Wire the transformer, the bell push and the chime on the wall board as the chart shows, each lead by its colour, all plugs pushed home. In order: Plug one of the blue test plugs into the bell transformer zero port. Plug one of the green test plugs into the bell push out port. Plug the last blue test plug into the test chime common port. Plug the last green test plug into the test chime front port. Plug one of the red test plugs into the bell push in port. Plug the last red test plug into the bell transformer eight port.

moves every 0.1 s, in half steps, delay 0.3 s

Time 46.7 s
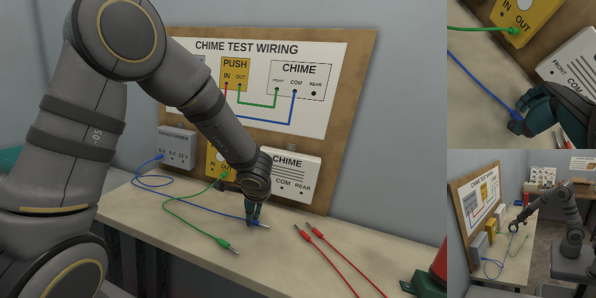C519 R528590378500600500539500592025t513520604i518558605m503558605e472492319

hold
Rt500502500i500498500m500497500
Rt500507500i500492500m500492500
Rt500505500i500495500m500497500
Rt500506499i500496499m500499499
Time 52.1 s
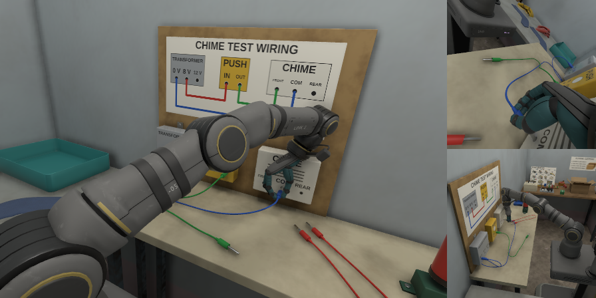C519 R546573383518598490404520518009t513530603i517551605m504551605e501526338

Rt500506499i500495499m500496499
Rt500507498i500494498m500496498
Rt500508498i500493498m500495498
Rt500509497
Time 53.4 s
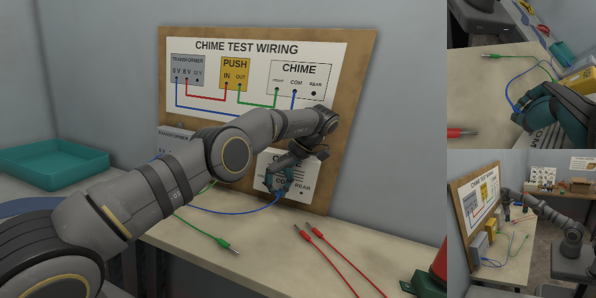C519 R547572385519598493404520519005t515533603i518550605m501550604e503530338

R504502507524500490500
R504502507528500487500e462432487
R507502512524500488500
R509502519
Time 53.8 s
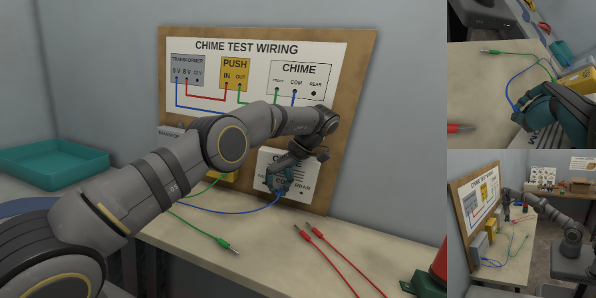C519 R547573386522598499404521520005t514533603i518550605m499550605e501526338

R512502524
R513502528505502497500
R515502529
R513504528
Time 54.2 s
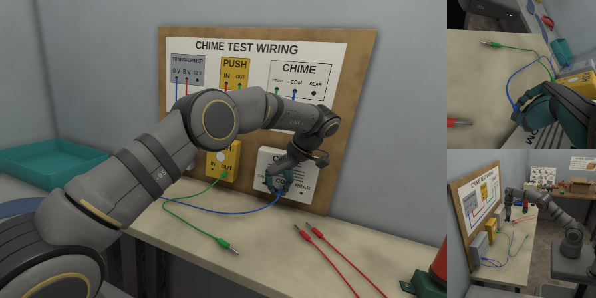C519 R547573386527596510405524522004t515533603i519551605m499550605e496517336

R512502524
hold
R508504517
hold
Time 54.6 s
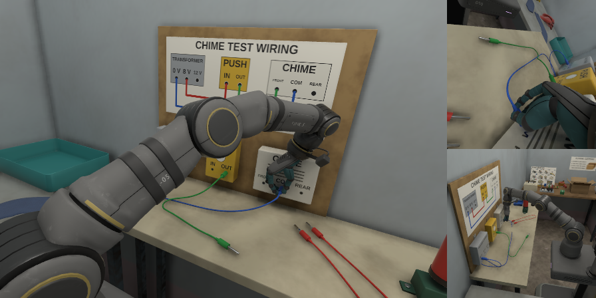C519 R548572389527596510406524522004t515534603i519551605m499551605e498519337

hold
R506504510t502528484i497478490m504487494
R503504505t500510496i499492498m502496499
R501504502t500499500i500501500m499500500
R501502502t500499500m499501500
R498494499t500499500i500502500m499501500
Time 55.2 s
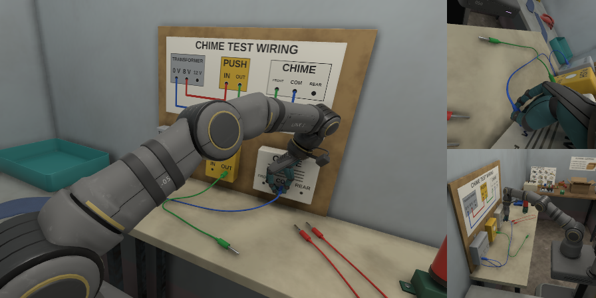C519 R549572389527596510405524522005t515534603i519551605m500551605e498520337

R493482494500502500500t500498500i500502500m500502500
R488468484497506503500t499493500i500505500m500505499
R485460473496512505500t498490500i498507499m502506499
R483458458493520510500t498492501i498504500m502504500
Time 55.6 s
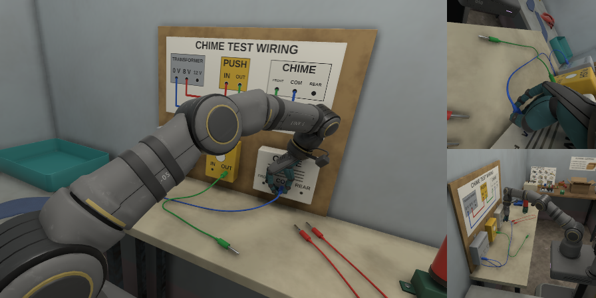C519 R549572389527596511406524523009t516531603i520554605m499553606e497518336

R479462447492528514500t498495501i498500500m503502500
R479468440488534520500m503500500
R480476438490538522500
R479482440490538522500
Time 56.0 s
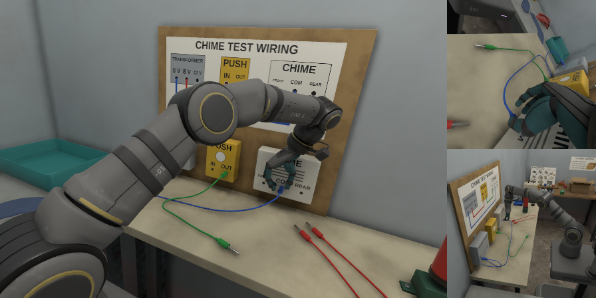C519 R546567385526596508407523528023t514523603i519560605m500558605e495513334

R479486447492534521500
R485490463494524513500
hold
hold
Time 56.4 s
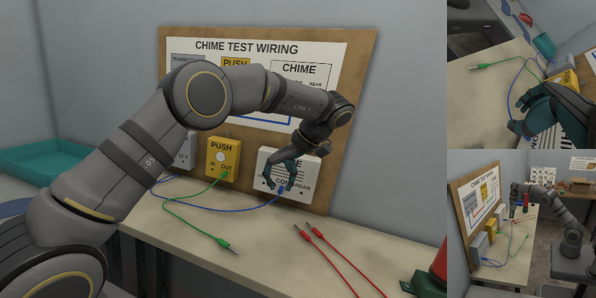C519 R543563375515599498412514545025t513521604i518558605m503558605e492507329

R500500500499500502500
hold
hold
hold
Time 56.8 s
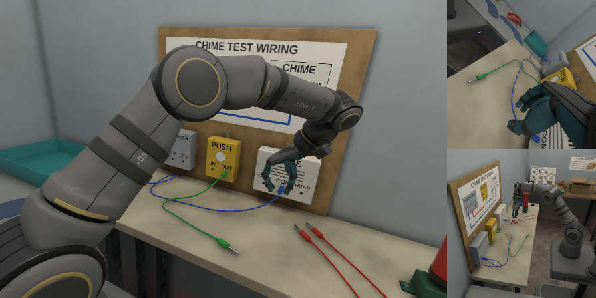C519 R540561370509599495416511554025t513521604i518558605m503558605e490504327

B498503501
B492512502
B486522504
B484524504
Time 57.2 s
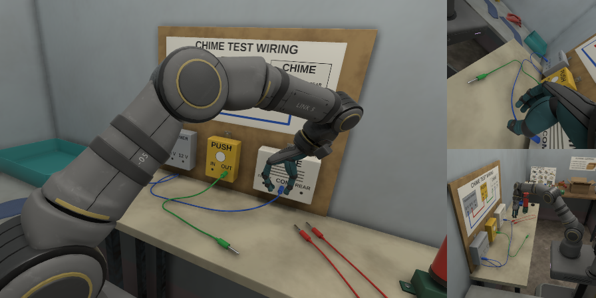C519 R540561370509599495416510554025t513521604i518558605m503558605e491504327

B489516503
hold
hold
hold
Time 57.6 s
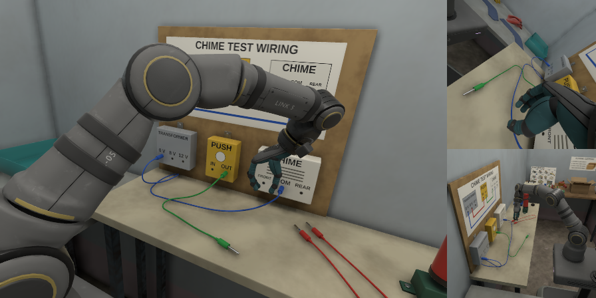C519 R530561370509599495416510553025t513521604i518558605m503558605e482504326

hold
hold
hold
R495506495500516500500
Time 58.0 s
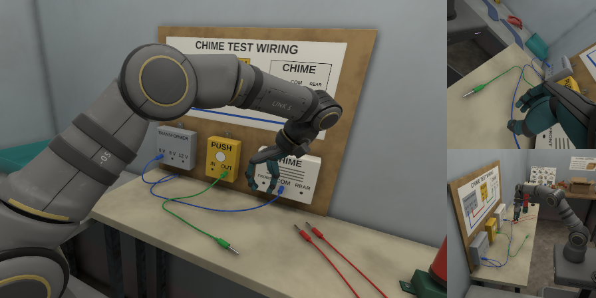C519 R530561370509599495416510553025t513521604i518558605m503558605e480504325

R490510491501532502500
R483516487501544502500
R483516485501548502500
R481516484501550502500
R483516485501550502500
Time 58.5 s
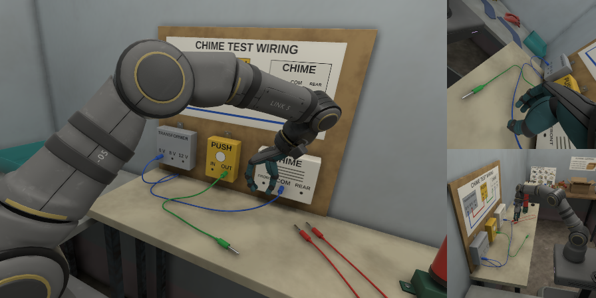C519 R529562369508600494419510558025t513521604i518558605m503558605e479503324

R483516485503550503500
R483516485504550501500
R481516484504550501500
R481516484502548501500
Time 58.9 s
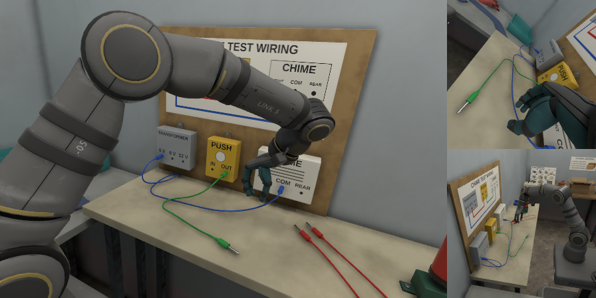C519 R526565366505600494439508579025t513521604i518558605m503558605e473497320

R481516484502548501500
R483516485502548501500
R483514485502550501500
R483514485502550501500
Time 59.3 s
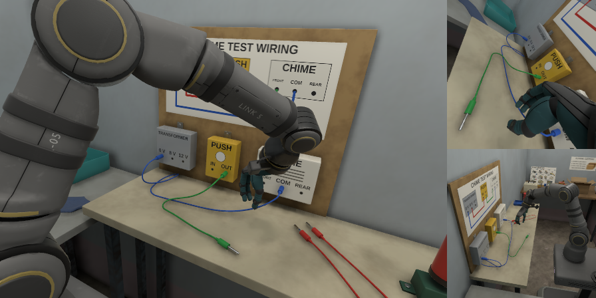C519 R523568364502600495463506593025t513521604i518558605m503558605e467493314

R483512485504550501500
R481514484504548501500
R481512484504548501500
R481512484502548501500
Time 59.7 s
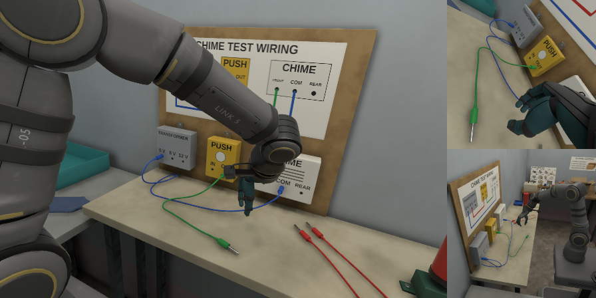C519 R520570361501600495491505599025t513521604i518558605m503558605e461489307

R481512484502550499500
R483514485502550499500
R481518484502550499500
R481522484502548499500
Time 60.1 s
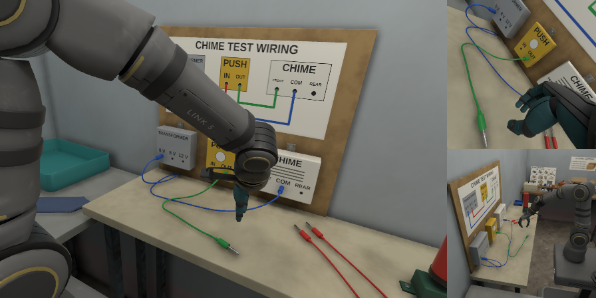C519 R517573359499600497519503598025t513521604i518558605m503558605e456487300

R480530482502548499500
R482534483502546499500
R487526488500532500500
R493514496500518500500
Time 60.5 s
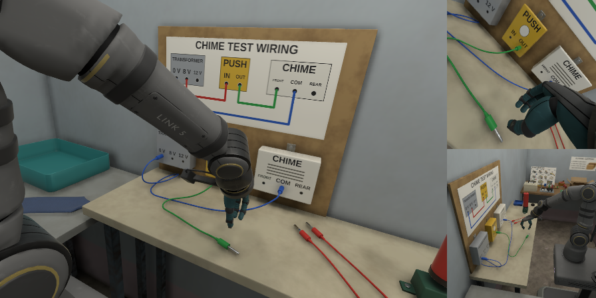C519 R514575356499600499546501589025t513521604i518558605m503558605e451487293

hold
hold
R502500501
hold
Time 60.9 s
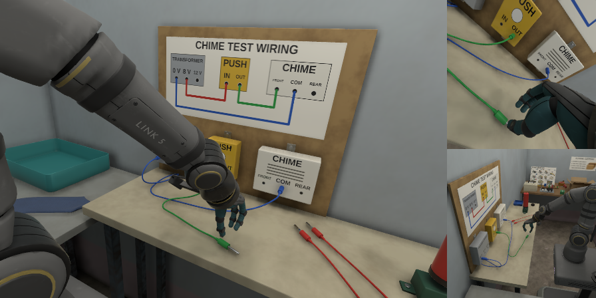C519 R511580354500600500563500578025t513521604i518558605m503558605e448487291

R496514505
R488536513
R482558520502498501500
R482558520
R489546511500500500500
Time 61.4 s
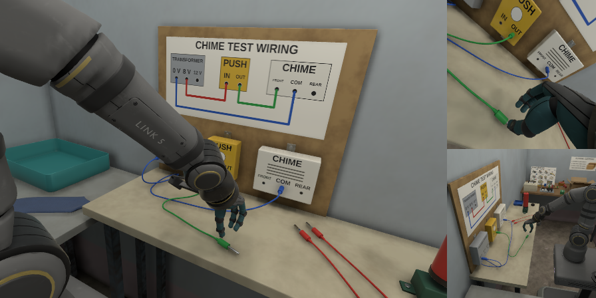C519 R511580354500600500564500577025t513521604i518558605m503558605e448487292

R495530505
R498520501
hold
Ri500501500
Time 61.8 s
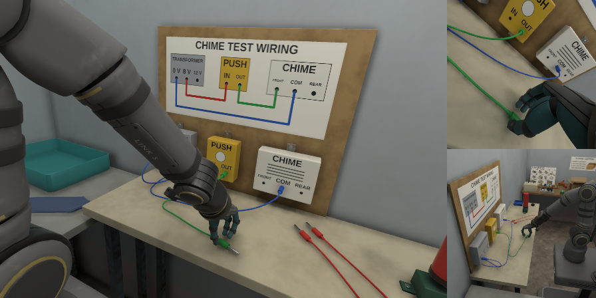C519 R508589357500600500563500578024t513521604i518558605m503558605e453487297

hold
hold
Rt500502500i500499500
Rt501507499i500495499m500498500
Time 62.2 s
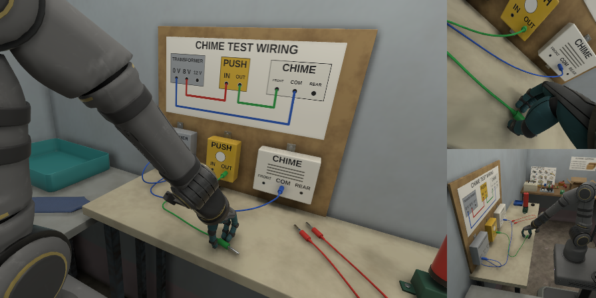C519 R508591357500600501563500577024t513521604i518558605m503558605e454487299

Rt501512497i500492498m500496499
Rt501513497
R503500503500496500500
R505488505500494500500m500498500
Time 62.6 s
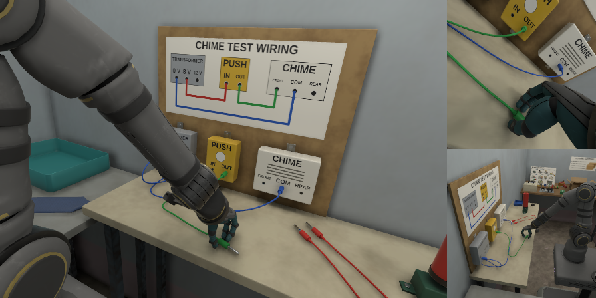C519 R508591357500600501564500577024t513521604i518558605m503558605e454487299

R508474508500486500500
R511456511498476499500i500499500
R512446510498464499500t500502500i500497500m500499500
R515450513496458501500t500500501
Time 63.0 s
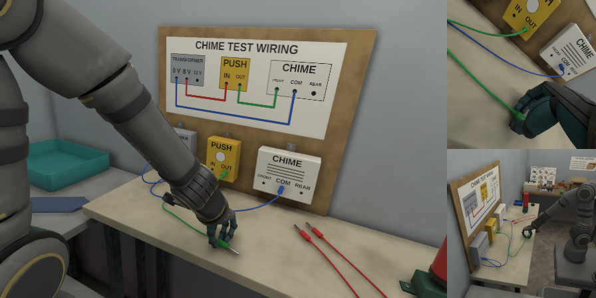C519 R507591357499600500562501578013t512526602i518550603m503554603e454487299

R518460517495454503500m500498500
R519468520495452503500t500500501i500498500
R519474522495450503500i500499500
R519478522496450501500
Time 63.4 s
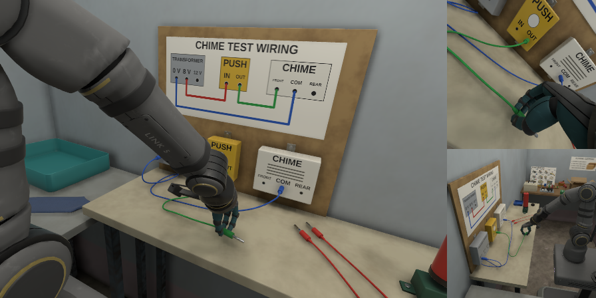C519 R509584359499600499548502588010t513529602i518550604m503553604e453487296

R519482522496450501500t501503499
R521484522496450501500m500499500
R521486520496450501500
R521486522496450501500i500498499m500498500
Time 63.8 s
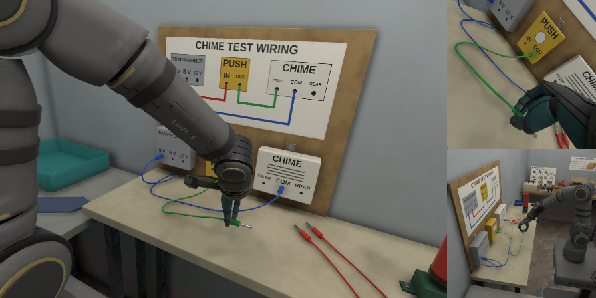C519 R512579362499600495522505597010t513528604i518550604m503552604e456488302

R519488522496452501500t500504499i499497499
R519488522496452501500t500505499i499496499e526522555
R519490520496452499500
R517490519496450499500i500496499
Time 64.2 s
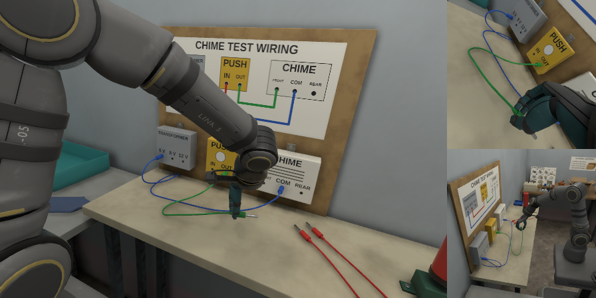C519 R516576365500600492493508599010t513529603i518550604m503552604e460490311

R518492517494450498500t500506499m500498500
R518492517494450498500
R517494519496452499500t500507498i500495499m500497499
R517496519497452497500
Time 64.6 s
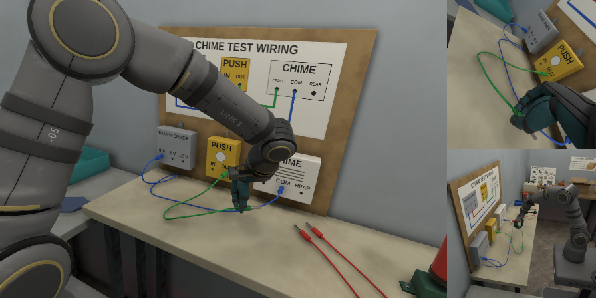C519 R519574369503599490466510594009t513529604i517550604m503552605e465493319

R518496517497452497500
R518496517497452497500t500508497i500493498m501496499
R518496517497450497500
R517498519497450497500
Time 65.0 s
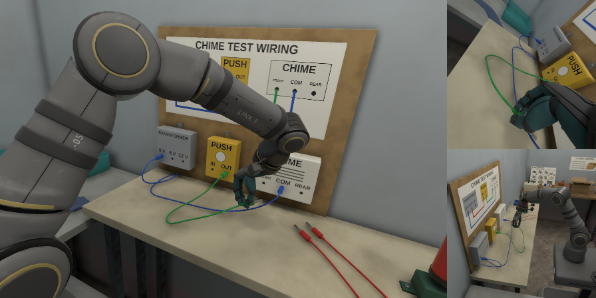C519 R522573371507599489441513580008t513530604i518549605m503551605e470498325

R517498519497450495500
R517500519497452495500
R521500522497452495500
R522500527497454495500
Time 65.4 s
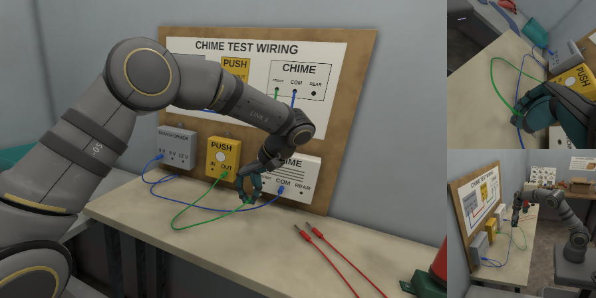C519 R525573374512599489422516560008t513529604i518548605m504551605e475504330

R518500526499464498500
R512500516499478498500t501510497
hold
hold
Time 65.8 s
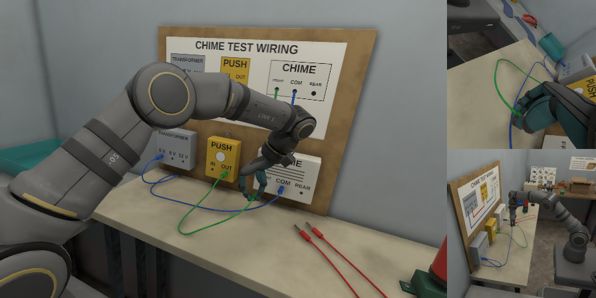C519 R528573378517598492409519536008t513529604i518548605m504551605e480510334

hold
R503498511500508500500
R508498523500514500500
R512498532500514500500
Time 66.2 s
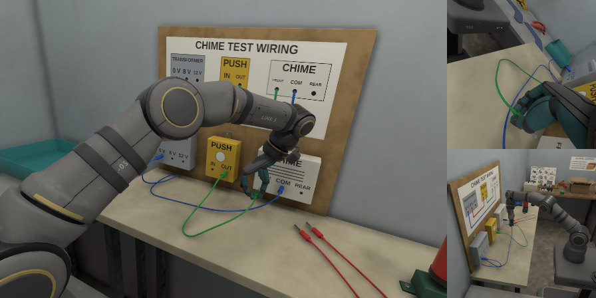C519 R529573380519598493406520527008t513529604i518548605m504551605e482514336

R512498530
R510500525
R509500519
R508500517502500501500
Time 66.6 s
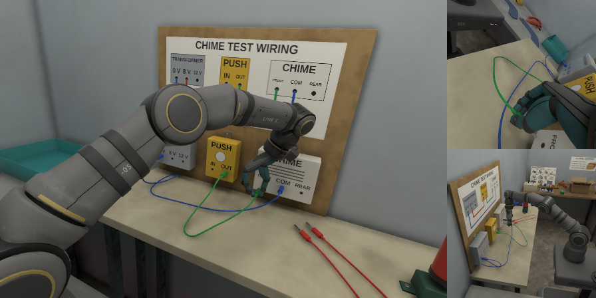C519 R530573383518598492407520532008t513529604i518548605m504551605e484516337

R506498514
R506498514
R506498514502500499500
R506500514502500499500
